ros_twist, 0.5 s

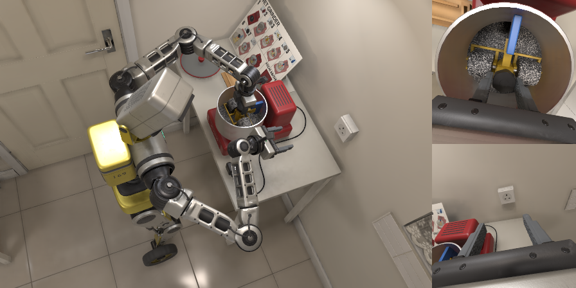R 520 -173 332, 94 3 -33, 3 -100 0, 70. L 481 69 209, -1 1 -100, -6 -100 0, 41. Base. Camera -37 -620 1491, 24 39 -89, 92 -39 7

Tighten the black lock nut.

right_twist: {linear: {x: 0.000, y: 0.000, z: 0.000}, angular: {x: 0.00, y: 0.00, z: 0.00}}
right_gripper: {position: 0.070}
left_twist: {linear: {x: -0.001, y: 0.000, z: -0.001}, angular: {x: -0.01, y: -0.01, z: -2.08}}
left_gripper: {position: 0.031}
cmd_vel: {linear: {x: 0.000, y: 0.000}, angular: {z: 0.000}}
